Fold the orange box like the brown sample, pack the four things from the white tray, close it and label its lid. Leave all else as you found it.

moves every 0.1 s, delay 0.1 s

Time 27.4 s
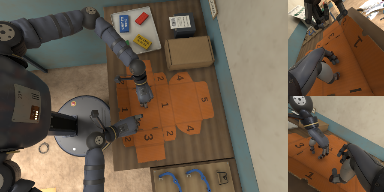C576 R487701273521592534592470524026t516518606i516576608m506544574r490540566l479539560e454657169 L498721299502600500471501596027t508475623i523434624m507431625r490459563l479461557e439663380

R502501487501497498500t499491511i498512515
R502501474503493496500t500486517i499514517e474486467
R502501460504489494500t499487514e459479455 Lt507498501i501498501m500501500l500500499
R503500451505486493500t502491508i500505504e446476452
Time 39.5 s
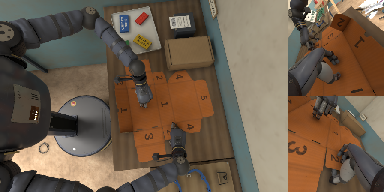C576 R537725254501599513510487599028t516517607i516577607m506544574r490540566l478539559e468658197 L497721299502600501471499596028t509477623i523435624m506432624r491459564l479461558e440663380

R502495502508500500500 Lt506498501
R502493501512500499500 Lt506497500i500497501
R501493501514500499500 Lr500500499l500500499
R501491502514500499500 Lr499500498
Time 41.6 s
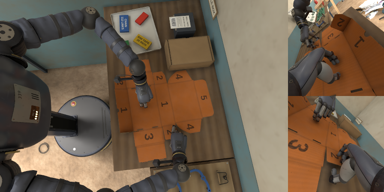C576 R537724251502598521509479597027t516518606i516577607m506544574r490540566l478539559e467660195 L497721299502600501471500596028t509476623i523434624m506432624r490459562l479460556e440663380

Lr500501501l500500501
hold
Lt507499501i501496501r500501502
R502503501 Ll500500501
R501503506
R500504511
R500504514 Ll500500501
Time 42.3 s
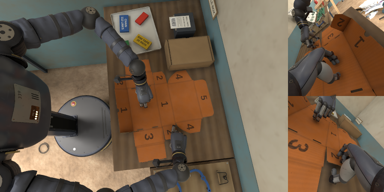C576 R537724252502598521509479597027t516518606i516577607m506544574r490540566l478539559e467660195 L497721299502600501471500596028t509476623i523435624m506432625r491460564l479460557e440663380

R501503513501500500500 Lr500500501
R501500510505500500500
R501497506510500499500
R501493503514500499500
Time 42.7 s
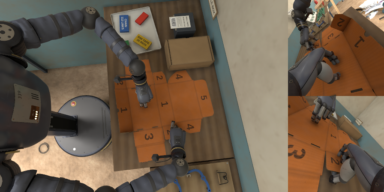C576 R536724257502597523509477597027t516518606i516577607m506544574r490540566l478539559e467661196 L497721299502600501471500596028t509476623i523434624m506432625r491460565l479460558e440663380

R501491502515500499500e495507495
R501486505511501499500
R500483510503500500500
R500482517494500501500
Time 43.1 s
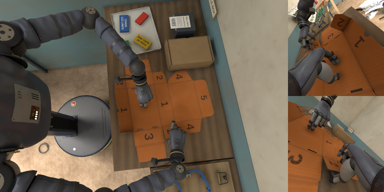C576 R536719259504591541509459591027t516518606i516577607m506544574r490540566l478539559e465664194 L497721299502600501471500596028t509476623i523435624m506432625r491460565l479460558e439663380

R500485522488500502500
R499491523484500502500
R499497523483500502500
R499501524486499501500
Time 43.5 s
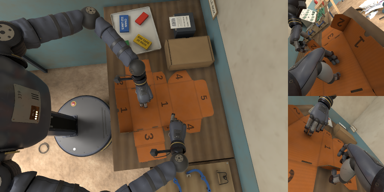C576 R535713267503596527509473596028t516517606i516577607m506544574r490540566l478539559e468657194 L497721299502600501471500596028t509476623i523435624m506432625r491460565l479460558e440663380

R498504524490498501500e510487521 Lt506499501
R498507524495497501500e507494521
R498510524498497501500
R498514521500497500500
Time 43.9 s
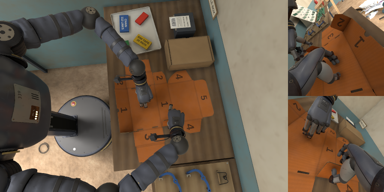C576 R533714276501599512507488599028t516517606i516577607m506544574r490540566l478539559e472652202 L497721299502600501471500596028t509476623i523435624m506432625r491460565l479460558e440663380

R499516517500497500500
R500517512
R500516509500498500500
R501515507
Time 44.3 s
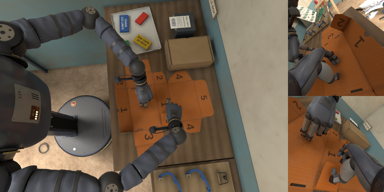C576 R531719283500599512503488599028t516517606i516577607m506544574r490540566l478539559e472655210 L497721299502600501471500596028t509476623i523434624m506432625r491460565l479460558e440663380

R501513506
R502509503500499501500
Rt499500500
hold
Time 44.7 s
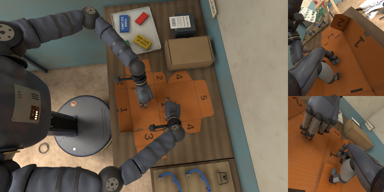C576 R531723285500599512501488599027t516518606i516577607m506544574r490540566l478539559e472657214 L497721299502600501471500596028t509476623i523435624m506432625r491460565l479460558e440663380

hold
R502494499
R503482497t499500501
R504472495e503483485
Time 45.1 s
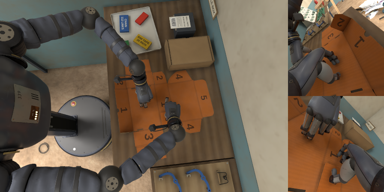C576 R531721285500599512501488599027t516518606i516577607m506544574r490540566l478539559e472655212 L497721299502600501471500596028t509476623i523434624m506432625r491460565l479460558e440663380

R503469493e503479484
R503468490
R503470484500501500500t501500499
R502479469500502500500
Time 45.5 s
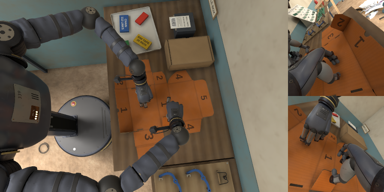C576 R531708283500599512501488599027t515517607i516577607m506544574r490540566l478539559e473649207 L497721299502600501471500596028t509476623i523434624m506432625r491460565l479460558e439663380

R501490454500503501500
R500497446500504501500e487494457 Lt506499501
R499500445501504501500e484495458 Li500497501r500500499
R496501446501503501500e480498459
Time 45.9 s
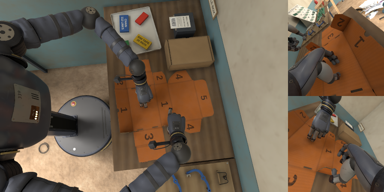C576 R531702265501599512505488599027t516518606i516577607m506544574r490540566l478539559e470645191 L497721299502600501471500596028t509476623i523434624m506432625r491460565l479460558e439663380

R490504447500503501500e477499459 Ll500500499
R479507452e474497458
R470510458e469499458
R465512462e467501461
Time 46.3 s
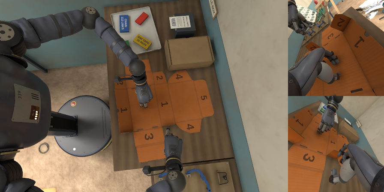C576 R525702243502599512509488599027t516518606i516577607m506544574r490540566l478539559e460644173 L497721299502600501471500596028t509476623i523435624m506432625r491460564l478460558e439663380

R467515465e467501466
R476525472e474504477
R487533481
R496536490 Ll501500501
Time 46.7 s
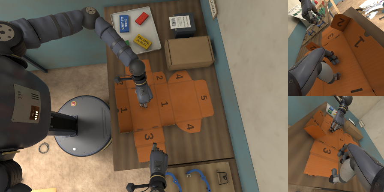C576 R511709228502599512510487599027t516518606i516577607m506544574r490540566l478539559e447645158 L497721299502600501471500596028t508476623i523435624m506432625r491460564l478460558e440663380

R502531495
R503519498 Lr499500501
hold
R502502500
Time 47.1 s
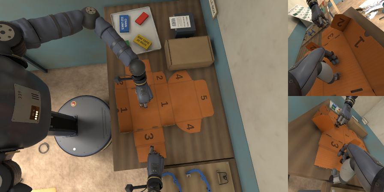C576 R509720225501599512509488599027t516518606i516577607m506544574r490540566l478539559e446650159 L497721299502600501471500596028t509476623i523435624m506432625r490460564l479460558e440663380

hold
R502503500
R503508500
R503513500
R503514500500501500500
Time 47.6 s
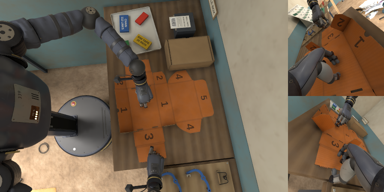C576 R509722225501599512509488599027t516518606i516577607m506544574r490540566l478539559e446650159 L497721299502600501471500596028t509476623i523435624m506432625r490460565l479460559e440663380

R503512500
R502510502
R502507504
R501507506
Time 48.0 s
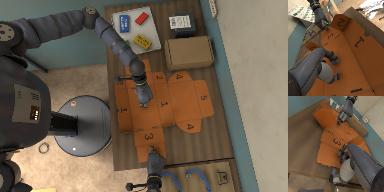C576 R510725225502599512510488599027t516518606i516577607m506544574r490540566l478539559e446652160 L497721299502600501471500596028t509476623i523435624m506432625r490460565l479460559e440663380

R501507508 Li501496501
R500507509
R500507508
R500505508502499501500t501500500
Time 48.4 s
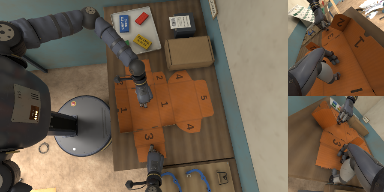C576 R509725227502599511511488599028t516517606i516577607m506544574r490540566l478539559e447652160 L497721299502600501471500596028t509476623i523435624m506432625r490460565l479460559e440663380

R500504508503499501500t501501500
R500501508505500500500
R500498508507500500500e497501498
R500495508510499500500t502504499
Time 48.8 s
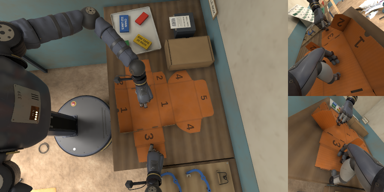C576 R509725227502599514510486598030t515515607i516577607m506544574r490540566l478539559e446653160 L497721299502600501471499596028t509477623i523435624m506433625r490460565l479460559e440663380

R500493509512499500500t503505498
R499491510514500500500t503506497
R499488512515500499500t503507496
R499487515514500499500t504508495 Lm500497501
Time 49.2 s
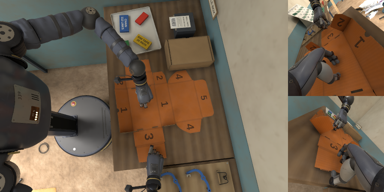C576 R509722228504596529510471595032t515513609i516577607m506544574r490540566l478539559e444655159 L497721299502600501471499596028t509477623i523435624m506433624r490460565l479460559e440663380

R499486517511500500500t503509495
R498487518508499500500 Lt507492500i500496501m500498500
R498490516506499500500e497506500 Lt507491500i500497501r500499499l500500499
R501497504e497506500 Lt507490499m500499500r500499498l500500498
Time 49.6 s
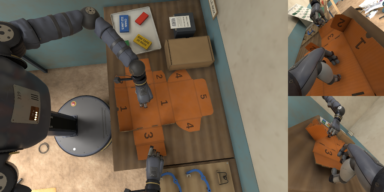C576 R509714230506590543509457590025t517520605i516577607m506544574r490540566l478539559e441656157 L497721299502600502471499596033t508482624i523435624m506433624r490460565l479460559e440663380

R504505490500500501500 Lt508488499i500498501m500501500r500500497
R505515485493500502500t501498500 Lt508487499i500499501m500502500r500500497l501500498
R504523488486500502500t500496501 Lt508484498i500501500m500503499r500500497l501499498
R504527492483500502500t499495502 L497520500r500500497l501499498
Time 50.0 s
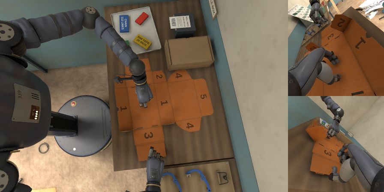C576 R509715228504591541509459591022t518523604i516577607m506544574r490540566l478539559e441657157 L497721299501600501471499596032t508481624i523434624m506433624r490460562l479460556e439663380

R504525494483501502500t498496502 Lt508485499m500501500l500500498
R503516497489501501500 Lt507486499r500499497l500500498
R503506499 Ll500500498
Lt507487499i500500501m500499500r500499498l500499498
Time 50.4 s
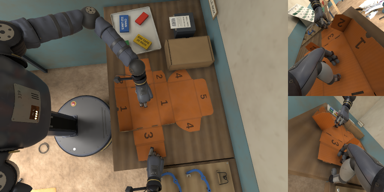C576 R509724225503598521510479597027t516518606i516577607m506544574r490540566l478539559e444656159 L497721299501600501471499596031t508480624i524434624m506435624r490459559l479460554e440663380

Lt507488499r500499499
R503502501 L497520501t507489500i500498501
L497520501t507490500m500498501r500499501l501500501
R502502502498500501500 Lt507492500i500497501m500498501r500500502l501501502
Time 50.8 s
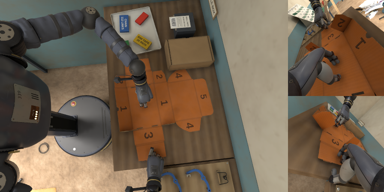C576 R510724224503598520510480597027t516518607i516577607m506544574r490540566l478539559e444656159 L497721299501600501471499596032t508481624i524435624m506434624r490458557l478459552e440663380

R501502505493500501500 Li500497501m500498501r500501503l501501503
R501503507492500501500 Lt507493500r500501504l500501503
R501507505495500501500 Lt507493500i500496501l500501503
R502509504 Lm500498500r500500503
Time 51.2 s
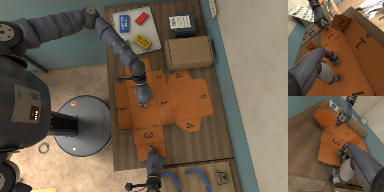C576 R509725226502599513510487599027t516518607i516577607m506544574r490540566l478539559e445654160 L497721299501600501471499596032t508481624i523435624m506433625r490459560l479460555e440663380

R501508505
R501507507 Lt507492500i500497501m500499500
R500507508 Lt507489500i500498501m500501500r500500499l500500499
R500507508 Lt508487499i500499501m500502500r500500497l500499498
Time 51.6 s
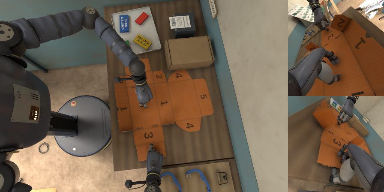C576 R509726227502599511510489599027t516518606i516577607m506544574r490540566l478539559e446654160 L497721299502600501471499596033t508481624i523435624m506431625r490459563l479461557e440663380

R500507508 Ll501499498
R500507509 Lt508488499r500500497l501499498
R500506509502499501500t502501499 Lt507490499i500498500r500499498l500499498
R500504510504499501500t502501499e502501502 Lt507491500i500497501m500499501r500499499l500500499
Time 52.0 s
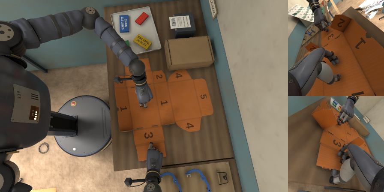C576 R509725229502599511511489599029t515516607i516577607m506544574r490540566l478539559e446654161 L497721299502600501471499596032t508482624i523435624m506433624r490459560l479460555e440663380

R500501509506500501500t503502499 Li500496501m500498500r500500501l500500501
R500498509508500500500t503503499 Li500497501m500499500
R499495510510499500500
R499492511513499500500t503505498 Lt508489499
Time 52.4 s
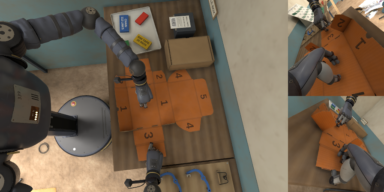C576 R509725229503599517511483598030t515515607i516577607m506544574r490540566l478539559e446654160 L497721299501600502471499596033t508482624i523436624m506433624r490459560l479459555e440663380

R499490512515500499500 Lt508488499
R498489514515500499500t503506498
R501489511513500499500 Lt508486499i500497501m500501500r499500499l500500499
R502488505510500499500t500501500 Lt508486499i500500501r499499498l500500498
